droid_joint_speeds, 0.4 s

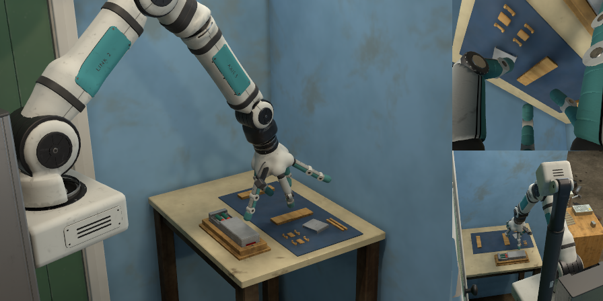R joints 5 40 105 0 14 -67, 667 -47 100, 35 -3 -94, 44 89 14, 68, tips 0 -42 147, 110 -36 132, 25 34 147, -24 34 147, -109 -35 133. Torso joints 740. Camera -486 -1097 828, 63 69 -36, 72 -69 -4

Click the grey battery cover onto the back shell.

[0.13, 0.31, -0.40, -0.01, 0.05, -1.17, 0.57, 0.000, 0.000, 0.000, 0.000, 0.000, 0.000, 0.000, 0.000, 0.000, 0.000, 0.000, 0.000, 0.000, 0.000, 0.000, 0.000]
